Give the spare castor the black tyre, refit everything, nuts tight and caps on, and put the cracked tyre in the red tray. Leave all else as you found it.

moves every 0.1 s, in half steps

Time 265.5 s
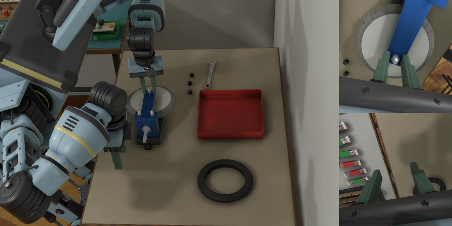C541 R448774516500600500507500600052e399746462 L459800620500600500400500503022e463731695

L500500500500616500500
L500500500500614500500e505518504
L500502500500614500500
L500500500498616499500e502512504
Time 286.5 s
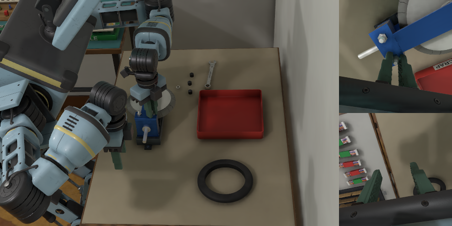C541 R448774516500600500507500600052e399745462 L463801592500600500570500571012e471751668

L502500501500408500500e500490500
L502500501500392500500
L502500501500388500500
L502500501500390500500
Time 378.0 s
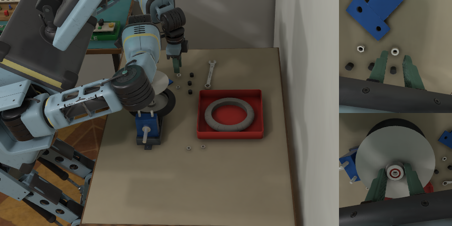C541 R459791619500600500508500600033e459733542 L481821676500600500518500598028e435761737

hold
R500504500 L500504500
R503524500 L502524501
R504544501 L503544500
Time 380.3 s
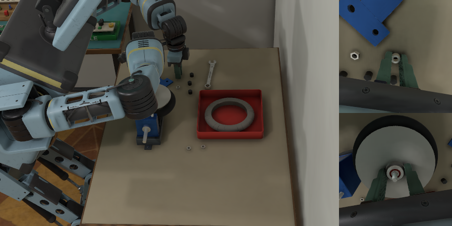C541 R460806619500600500507500600033e461742543 L482829676500600500518500598014e435764736

R503514500
R503526500
R503522500
hold
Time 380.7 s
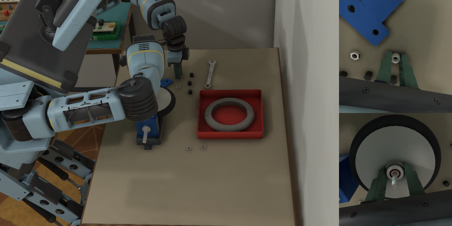C541 R460809619500600500507500600033e461743543 L482829676500600500518500598014e435764736

hold
R503504500500500500519
hold
R503504500
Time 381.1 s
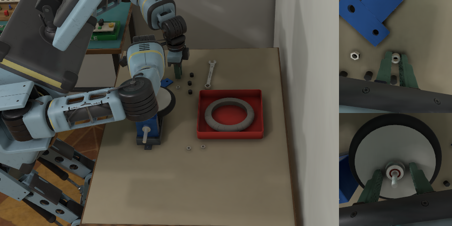C541 R460810619500600500507500600052e461744543 L482829676500600500518500598014e435764736

hold
R500490500
R497468500
R497464500
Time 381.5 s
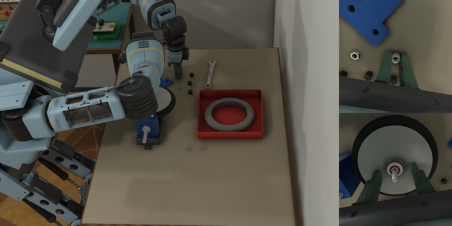C541 R460805619500600500508500600052e461742543 L482829676500600500518500598014e435764736

R498482499
R500496500
hold
R500500500500500500462
R500500500
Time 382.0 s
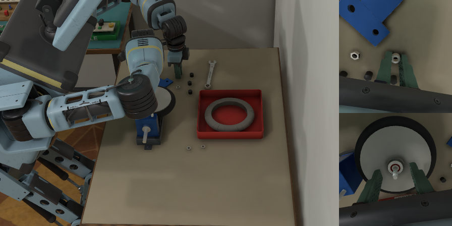C541 R460804619500600500508500600043e461741542 L482829676500600500518500598014e435764736

hold
hold
hold
hold
R500502500
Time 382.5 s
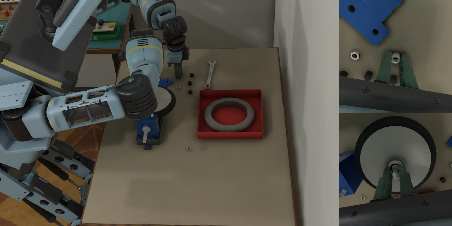C541 R460804619500600500508500600014e461741542 L482829676500600500518500598014e435764736

R500508500
R500516500
R500518500
R500516500e500502503
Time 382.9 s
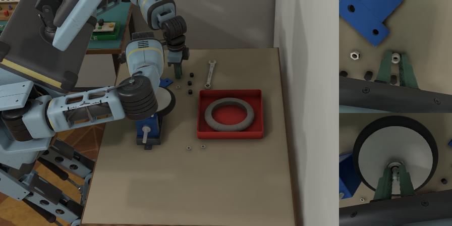C541 R460806619500600501508499600014e461742543 L482829676500600500518500598014e435764736

R502520501
R502524501
hold
hold
R500510500
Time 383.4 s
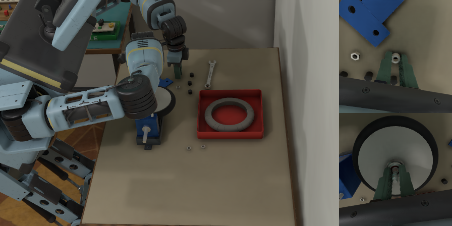C541 R460806619500600500508500600014e461741543 L481829676500600500518500598014e435764736

R500500500
R500496500
hold
hold
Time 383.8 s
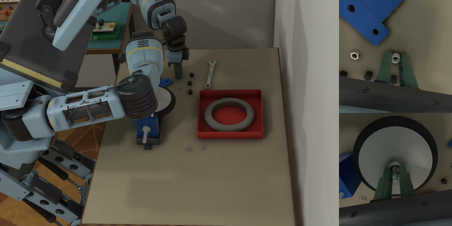C541 R459806619500600500508500600014e461741543 L482829676500600500518500598014e435763736

hold
R500500500500500500516 L500462500
R500494500 L500422497
R500458497 L497404492
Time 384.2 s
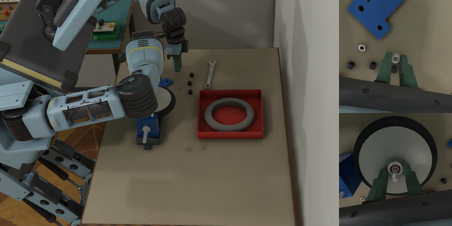C541 R459804619500600500507500600030e461741543 L482817676500600500518500598014e435761737

R501426490 L495402485e511462493
R495430459 L489404472
R490452426 L484408460
R491478403e484484405 L478424442
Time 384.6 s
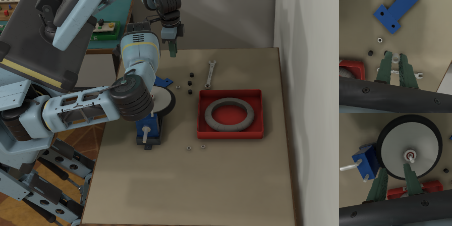C541 R458791608500600501508499600030e459734533 L479797669500600500518500598014e438753734

R492494396 L473440427
R489500393 L466462416
R487502392 L464482409e554476446
R487502392e455504396 L463494405
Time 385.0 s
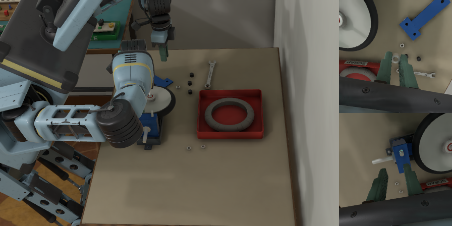C541 R456791584500600501508499600030e453735510 L471790650500600501518499598014e449748724

R489500393 L463498405
R490500394498500499500 L463500405499500502500
R490502392 L461502404
R489502393e422516410 L464502409
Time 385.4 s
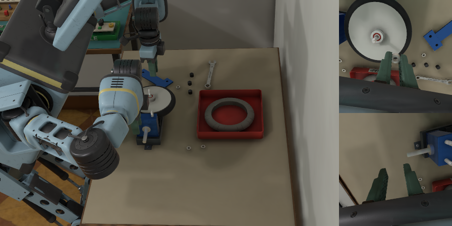C541 R453791561500600501508499600030e439738487 L463790629500600501518500598014e461745707

R487500395 L468502420
R487500395 L479500453
R489500393
R489500396 L500500500
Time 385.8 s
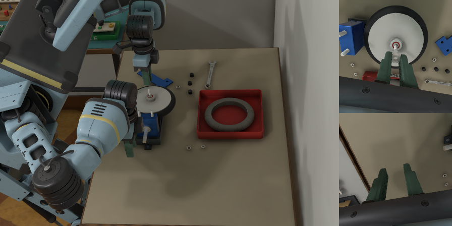C541 R450791537500600501508499600030e419743470 L460790620500600500518500598014e465744696

R487500395e397526449
R489502396e402524461
R491500408e416518473
R493500447
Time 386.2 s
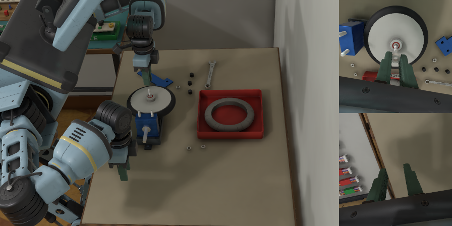C541 R448791516500600501508499600030e397749461 L459790620500600500518500598014e465744696

hold
hold
R502500501
L500504500
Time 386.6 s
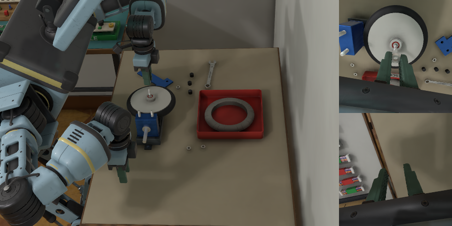C541 R448791516500600500508500600030e395749461 L460790620500600500518500598014e465744696

L500520500
L502538501e500512503
L502540501e500512503
L500532500e502518501
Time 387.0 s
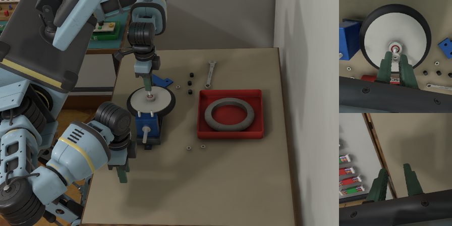C541 R448791516500600500508500600030e395749461 L460797620500600500518500598014e466746697

L498526499e502516501
L500526500e501516498
L500524500e501514498
L500520500
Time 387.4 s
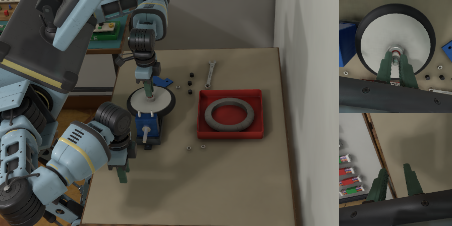C541 R448791516500600500508500600030e395749461 L460802620500600500518500598014e466750697

L500510500
hold
hold
hold
L500506500
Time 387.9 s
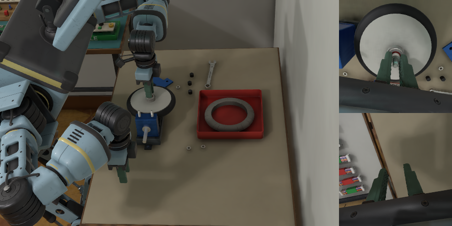C541 R448791516500600500508500600030e395749461 L460803620500600500518500598014e466751697

L500510500
L500508500
hold
hold
L500502500502500501514
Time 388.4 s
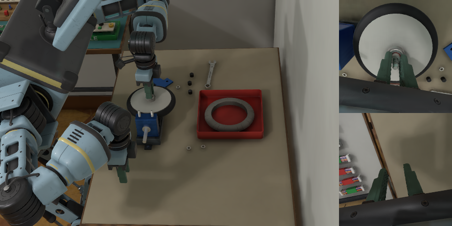C541 R448791516500600500508500600030e395749461 L460805620500600500518500598014e466751697

hold
hold
hold
L500478500500500500528
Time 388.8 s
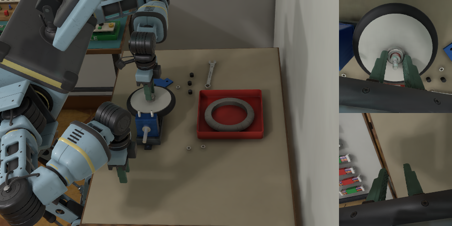C541 R448791516500600500508500600030e395749461 L460805620500600501518499598028e466752696

L500440503500504500500
L500424524500512500500
L499440560500520500500
L498468588500524500500e460490584
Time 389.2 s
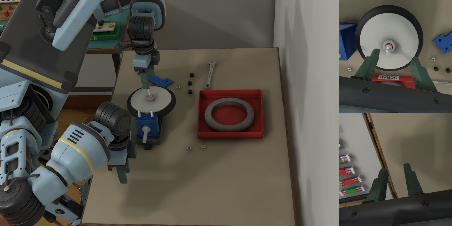C541 R448791516500600500508500600030e395749461 L460792626500600500527500596056e463746702

L497486602500526500500e444502599
L497496605500526500500e434512602
L498502607500526500500e425518594
L498510607500526500500e416520589
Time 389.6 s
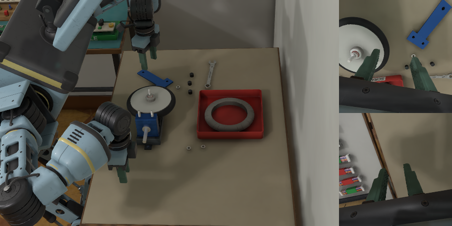C541 R448791516500600500508500600030e395749461 L459790649500600500545500589056e449748724

L498520601500526500500
L499542591500528500500
L499568572503528500500
L500586550503524500500
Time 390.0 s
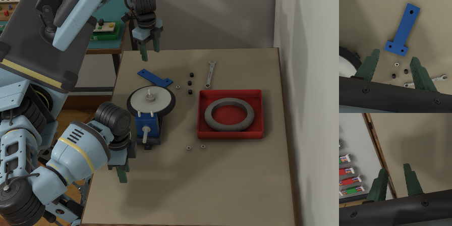C541 R448791516500600500508500600030e395749461 L459800669500600500562500578056e430755740

L499590526500520500500
L499570510500514500500
L500534503
hold
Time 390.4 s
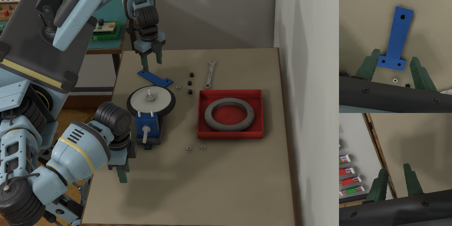C541 R448791516500600500508500600030e395749461 L459814673499600500570500571056e426760742

hold
L500528500
L500558500e500512500
L499562502
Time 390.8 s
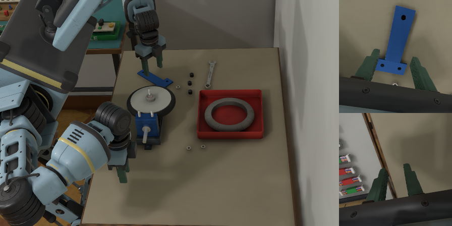C541 R448791516500600500508500600030e395749461 L459820673499600500570500571056e426761742

L500552500
L498536499
L498520499
L500508500
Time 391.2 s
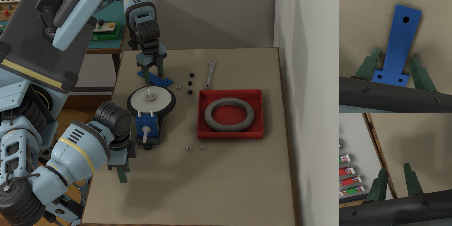C541 R448791516500600500508500600030e395749461 L458829673500600501570500571056e426764742

L500504500
hold
L500500500500500500460
L500500500500500500460
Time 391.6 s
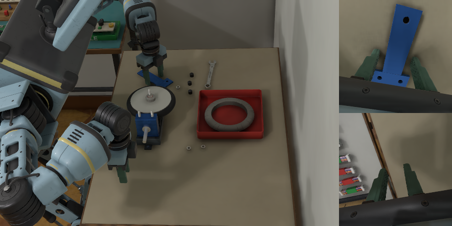C541 R448791516500600500508500600030e395749461 L458829673500600501570500571053e426764742

L500500500498500499460
L500500500498500499461
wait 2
L500500500500500500500
hold
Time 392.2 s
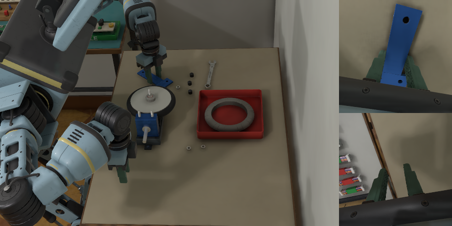C541 R448791516500600500508500600030e395749461 L458829673500600500570500571035e426764742

hold
L500470500500504500500
L500436500500508500500
L500412497500516500500
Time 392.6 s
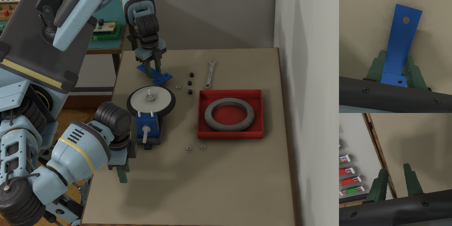C541 R448791516500600500508500600030e395749461 L458820673500600500573500568035e426762742

L500396494500524500500
L500392487500526500500e516462493
L501396477500528500500e530460483
L501414456502528501500e553462469
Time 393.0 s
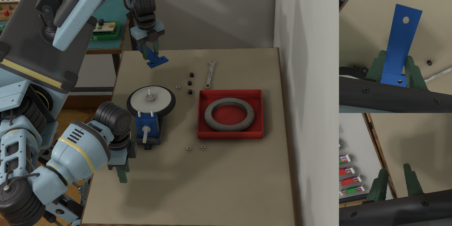C541 R448791516500600500508500600030e395749461 L458797669500600500586500551035e429754740

L499436433502526501500
L502466412500526500500
L500490398500526500500
L500502392500528500500
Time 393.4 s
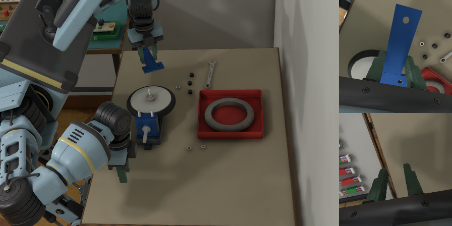C541 R448791516500600500508500600030e396749461 L458791649500600501594500533035e448749726

L500502392500528500500e578486403
L500500389500526500500
L500500389498526499500
L500502392497528500500
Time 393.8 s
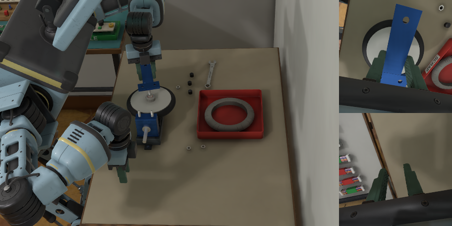C541 R448791516500600500508500600030e395749461 L458791624500600501599500512035e463747703

L500502395497526500500e537496395
L501510401500526500500e529498398
L501516416500524500500e519504416
L500512450498514499500
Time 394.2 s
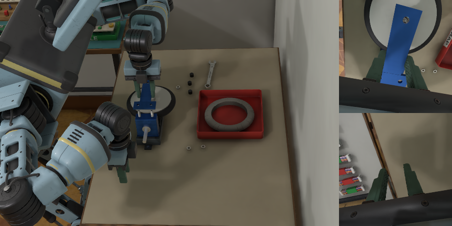C541 R448791516500600500508500600030e395749461 L458793604500600501600501494035e470747681

L500504484
hold
hold
L502508501
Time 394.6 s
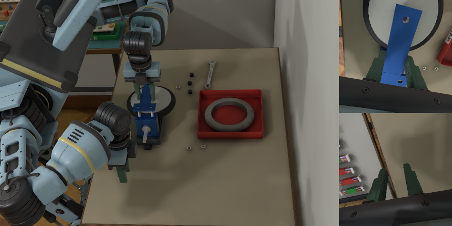C541 R448791516500600500508500600030e395749461 L458794604500600500600500494035e470748679

L502516501
L500518503
L500516503
hold
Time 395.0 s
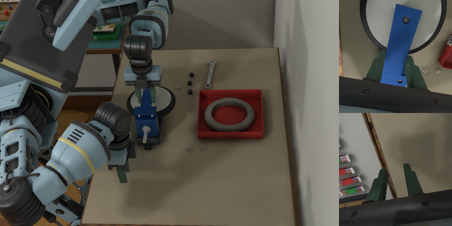C541 R448791516500600500508500600030e395749461 L459797604500600500600500494035e470750679

L500502500
hold
hold
L500512500
L501524498
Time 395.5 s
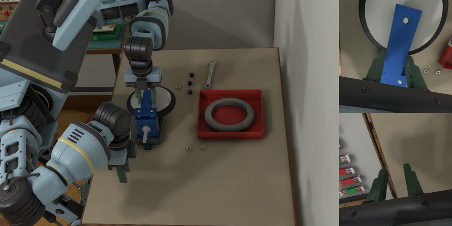C541 R448791516500600500508500600030e395749461 L459799604500600500600500494035e470751679

L500524497
L498518499
L500510500
hold
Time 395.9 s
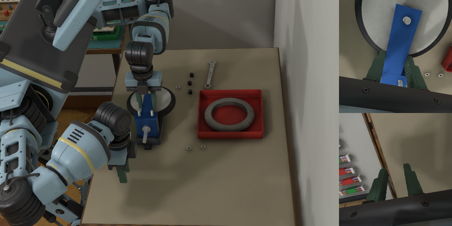C541 R448791516500600500508500600030e395749461 L459803604500600500600500494035e470753679

L500500500
hold
L500500500500500500515
hold
hold
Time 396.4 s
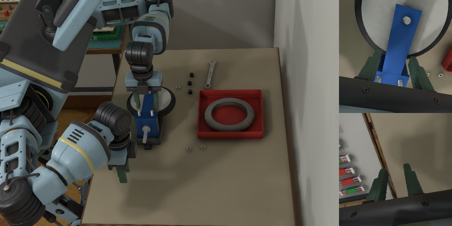C541 R448791516500600500508500600030e395749461 L459803604500600500600500494050e470753679

hold
L500494500500496500500
L502462504500478500500
L505432512500454500500
L516440540500422500500e489458541
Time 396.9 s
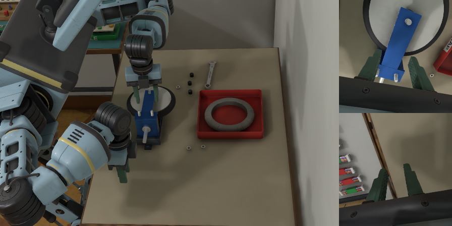C541 R448791516500600500508500600030e395749461 L459795605500600500599500511050e470749680

L527464567500396500474e481466571
L535484582500386500500e475482584
L537496586500386500500e470492585
L535500588500386500500e465496584
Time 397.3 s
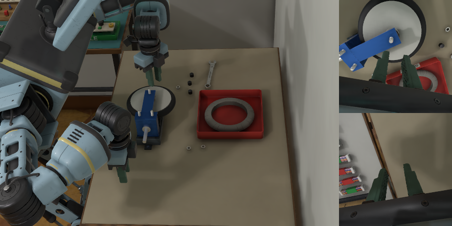C541 R448791516500600500508500600030e395749461 L466790622501600500558500581024e465744698

L535500585499386502500e461496580
L537500586500386500500
L535500588502386501500
L535506585500386500500
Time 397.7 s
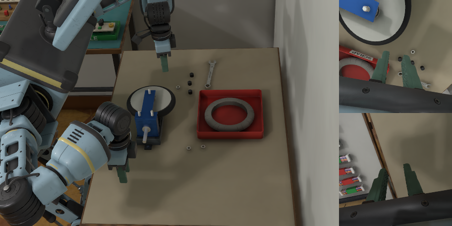C541 R448791516500600500508500600030e395749461 L474790641500600500476500597024e456744715

L533520581500384500500e456510557
L527546567500384500500e464514545
L521568549500386500500e474524530
L514582530500386500500e485534521
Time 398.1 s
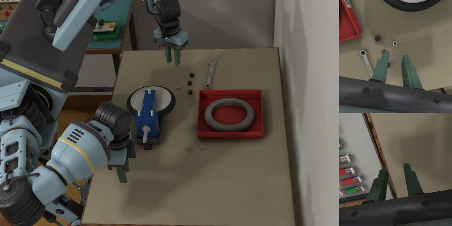C541 R448791516500600500508500600030e395749461 L480799656500600500410500543024e448748725

L507590519500388500500e494536508
L502590510500400500500e499536502
L502582504500420500500e503532497
L499552502500454500500
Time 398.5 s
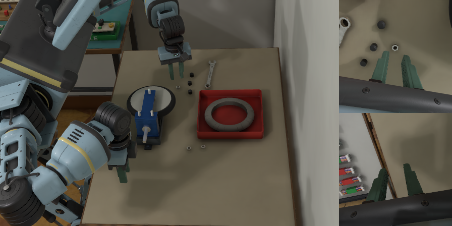C541 R448791516500600500508500600030e395749461 L481819659499600500404499471024e447756727

hold
hold
L500498500500500500500
L501504498
